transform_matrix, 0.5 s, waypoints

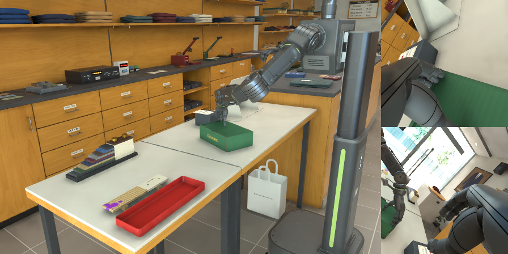R 418 -150 1170, 20 53 -83, 28 78 56, 39, tips 12 14 104, 18 65 105, 3 65 106, -11 65 102, -23 67 91. L 470 222 887, 2 -2 -100, -63 77 -3, 81, tips 13 8 103, 18 -89 104, 3 -90 105, -11 -90 102, -24 -88 86. Base. Camera -438 1532 1372, 63 -72 -31, -76 -65 -3
right matrix: -0.941 0.276 0.196 0.418 0.338 0.779 0.529 -0.150 -0.006 0.564 -0.826 1.170; gripper: 0.039; thumb: 0.012 0.014 0.104; index: 0.018 0.065 0.105; middle: 0.003 0.065 0.106; ring: -0.011 0.065 0.102; little: -0.023 0.067 0.091
left matrix: -0.773 -0.634 0.019 0.470 -0.635 0.773 -0.018 0.222 -0.003 -0.026 -1.000 0.887; gripper: 0.081; thumb: 0.013 0.008 0.103; index: 0.018 -0.089 0.104; middle: 0.003 -0.090 0.105; ring: -0.011 -0.090 0.102; little: -0.024 -0.088 0.086
base: 0.000 0.000 0.000

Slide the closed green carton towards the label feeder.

right matrix: -0.942 0.275 0.192 0.419 0.336 0.781 0.526 -0.150 -0.006 0.560 -0.828 1.170; gripper: 0.038; middle: 0.003 0.064 0.106; ring: -0.011 0.064 0.103
left matrix: -0.767 -0.641 0.013 0.470 -0.641 0.767 -0.016 0.222 0.000 -0.020 -1.000 0.908; gripper: 0.055; thumb: 0.012 -0.009 0.105; index: 0.018 -0.072 0.105; middle: 0.003 -0.078 0.105; ring: -0.011 -0.077 0.102; little: -0.024 -0.079 0.090
